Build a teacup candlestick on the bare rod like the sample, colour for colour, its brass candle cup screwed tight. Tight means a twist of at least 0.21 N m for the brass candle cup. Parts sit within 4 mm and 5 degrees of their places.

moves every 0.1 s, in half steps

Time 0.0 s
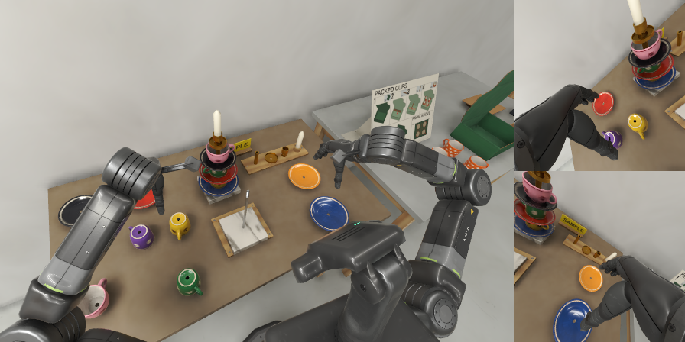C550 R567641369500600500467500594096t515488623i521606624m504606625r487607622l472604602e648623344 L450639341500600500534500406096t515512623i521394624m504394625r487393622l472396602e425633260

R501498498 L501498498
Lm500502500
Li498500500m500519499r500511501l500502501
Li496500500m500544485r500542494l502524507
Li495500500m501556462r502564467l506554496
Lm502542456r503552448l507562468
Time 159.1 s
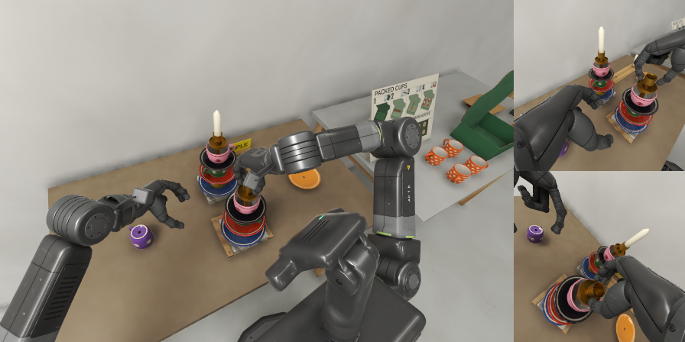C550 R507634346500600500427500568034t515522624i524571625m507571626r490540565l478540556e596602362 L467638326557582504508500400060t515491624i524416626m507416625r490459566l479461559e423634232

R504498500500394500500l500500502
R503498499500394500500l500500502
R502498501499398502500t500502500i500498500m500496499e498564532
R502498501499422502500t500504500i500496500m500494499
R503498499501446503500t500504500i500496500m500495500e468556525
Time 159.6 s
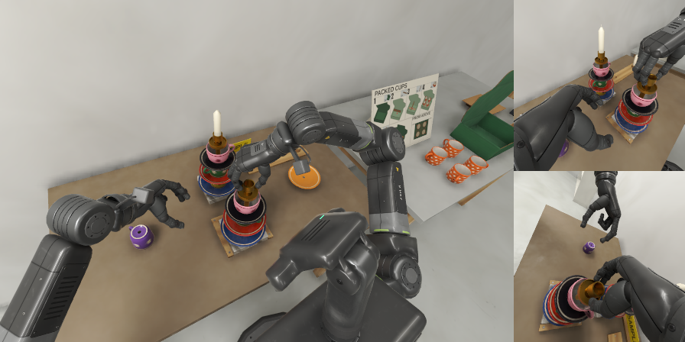C550 R507634346500600500400500490030t515524624i524569625m507568625r490540566l479539559e599618371 L467637326557582504508500400060t515491624i524416626m507416625r490459566l479461559e423634232

R504498497502472501500t500504500i500496500m500496500e465552519
Rt500504500i500495500m500501500
Rt500501500i500501500
R504500497t500503499i500499499m500498499
Rt501507498i499497499m500495499r500500498l500500498
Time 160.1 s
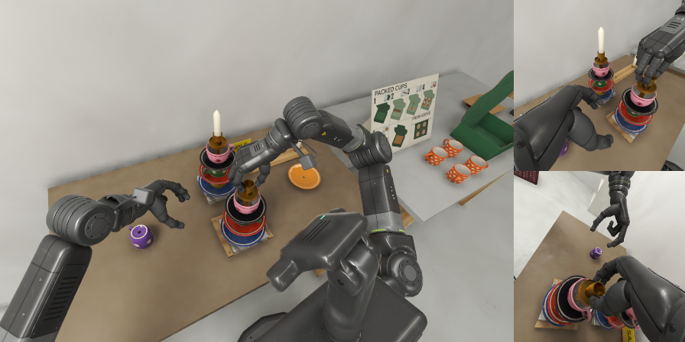C550 R508634346500600500402500478025t515527624i524567625m507567625r490540566l479540559e595624374 L467637326557582504508500400060t515491624i524416626m507416625r490459566l479461559e424634232

Rt501510497i499494498m499493498r500500497
R502498501500502500500t501506499i499496499m499496499l501500497
R503498499500514500500t501506499r500500497
R503498499500532500500r500500497l501501498
R503500499500562500500l500500498
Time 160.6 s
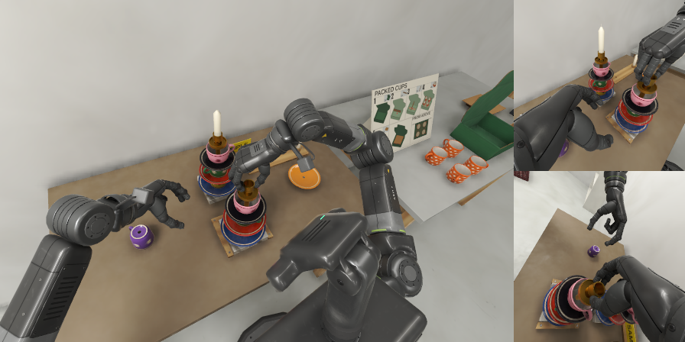C550 R507634346500600500401500488023t515527624i523566625m506565625r490540562l479540556e595623373 L467637326557582504508500400060t515491624i524416626m507416625r490459566l479461559e424634232

R503500499500590500500r500500497l500500498
R503500499500602500500e498434471
R503498499500604500500t501507498r500501497l500501498
R502498501500606500500l500501498
R502498501500608500500t501508498i500496499m500496499
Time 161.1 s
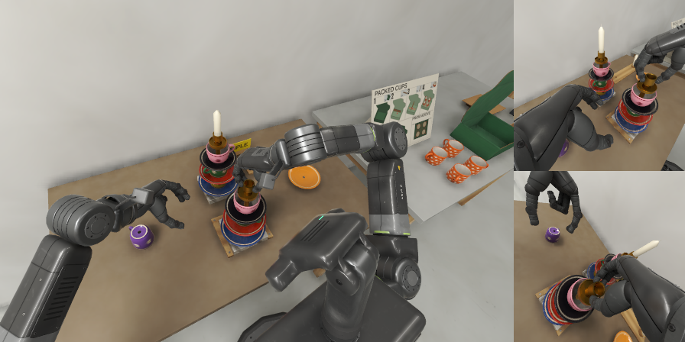C550 R507634346500600500424501565023t515528624i523566625m506565625r491541558l479541553e593608366 L467637326557582504508500400060t515491624i524416626m507416625r490459566l479461559e423634232

R502498501500608500500r499501499l500501498e438434449
R503498499500606500500t501509498r499501499e437436441
R503498499500608500500t501510498e438432429
R502498501500608500500r500501499
R502498501502608501500e434458434
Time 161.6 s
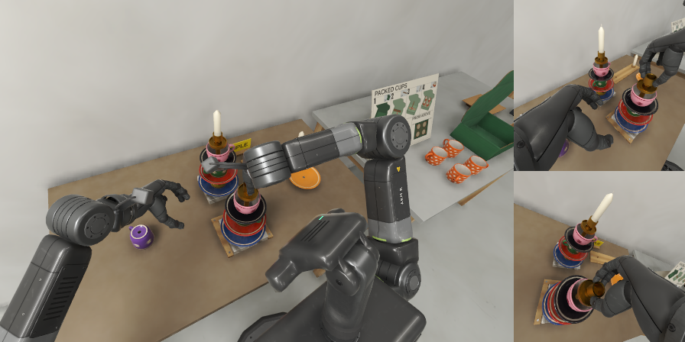C550 R507634346500600499507501600022t512527624i524565625m506564625r490542556l478542551e578592351 L467637326557582504508500400060t515491624i524416626m507416625r490459566l479461559e423634232

R500500500502604501500t504509498r500501499e439456423
R500498500500606500500t507510498i499496499e444450403
R502498501500602500500t506508498i499497499e444458398
R502498501500586500500t501503500i500499500m500499500e451474413
R502496501501560503500t498500500i500501500m500500499e462486436
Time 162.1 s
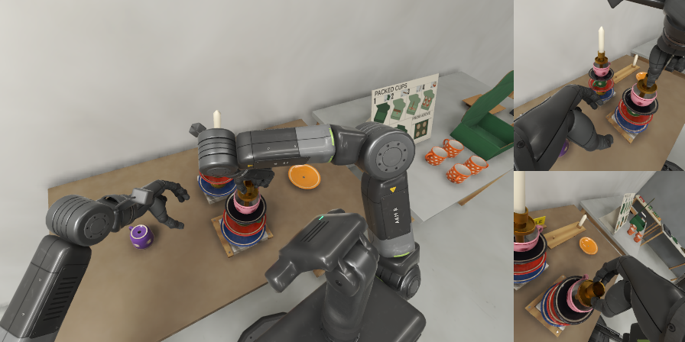C550 R507634345501600500580499560022t511527624i524565625m506564625r490543556l478542551e565582330 L467637326557582504508500400060t515491624i524416626m507416625r490459566l479461559e423634232

R501498503499516502500t499499500i500502500m500501500e487496481
R504500502497470501500t500498500i500502500m500502500e514504527
R504500500498432499500t500498500i500503500m500502500e540504547
R503500499500406500500t500497500m500503500
R501498498501396503500i500501500e566508553
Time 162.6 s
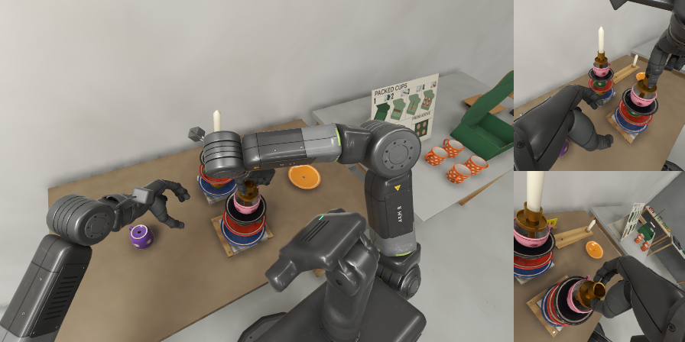C550 R507634346501600500560500580029t510524624i524569625m506568625r490543556l478542551e570581333 L467637326557582504508500400060t515491624i524416626m507416625r490459566l479461559e423634232

R504498497499394502500t501499500m500502500r500499501l500500501e570520566
R503498499499394502500t503499500i500501500m500502500r500499504l501498503
R503498499500396500500t504500500i500502500m500502500r500499503l500498505e571540575
R503498499500394500500r500499506l500499503e565556582
R503498499500394500500t502500500l500499502e558576587
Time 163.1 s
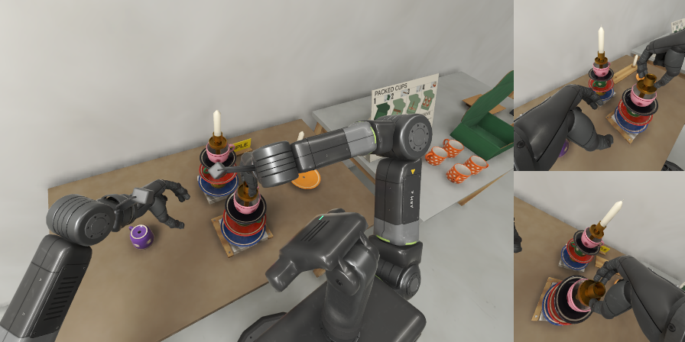C550 R507634346501600500473500596033t514523624i524570625m506571625r490541560l478540555e588590351 L467637326557582505508500400060t515491624i524416626m507416625r490459566l479461559e423634232

R504498500499394502500r500500504l500500503e554586583
R504500500499396502500r500500502
R504498500499396502500r500500502l500501503
R503498499500394500500r500500502l501500502
R503498499500394500500r500500502
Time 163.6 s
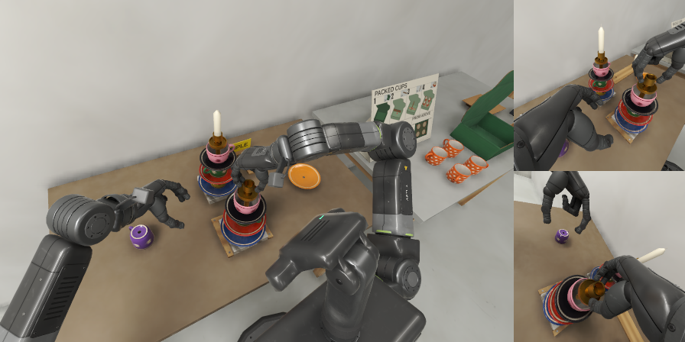C550 R507634346501600500407501538033t514523624i524571625m506571625r490541565l478540558e599610367 L467637326557582504508500400060t515491624i524416626m507416625r490459566l479461559e423634232

R502498501499398502500t501502500i500499500m501498500l501499501e498564532
R500498500501420503500t501504500i500497500m501496500
R501496498501450503500m500496500e468554525
R504498497500488500500t500504500i500497500m500496500
R503502499500524500500t500503500i500497500m500496500e488512506
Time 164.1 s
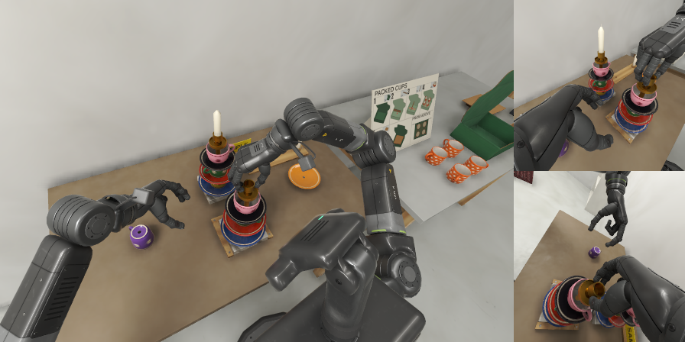C550 R507634346500600499402500483026t515526624i524568625m506567625r490541566l479539559e596623373 L467638326557582504508500400060t515491624i524416626m507416625r490459566l479461559e423635232

R503496499501562498500t500498500
R504498497501592498500i500497501
R504500497500608500500t500502500i499501501m500499500
R503500499502610501500t500507499i499499500m500496499r500500499l500500499e480424462
R503498499500610500500t501511498i499497499m499494498r500500497l500500497
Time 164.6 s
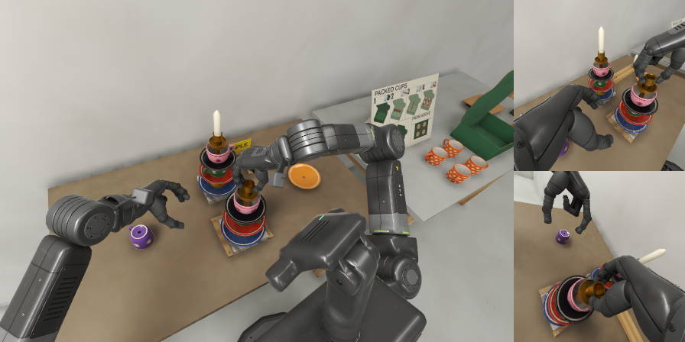C550 R507634346500600499415500553025t515527624i524567626m507566626r490541566l479539559e595611368 L467637326557582504508500400060t515491624i524416626m507416625r490459566l479461559e423634232

R503496499501612498500t501511497i499495498m499494497l501500497
R501498498501612498500t503512497i499495498m499493497r500500497
R501498498503608499500t503508499i499496499m500496499l501500499e434436438
R500498500503592499500t501502500i500499500m500499500r500500501l499500500
R500496500502564501500t501499501i500501501m500501501l499500501e464458450
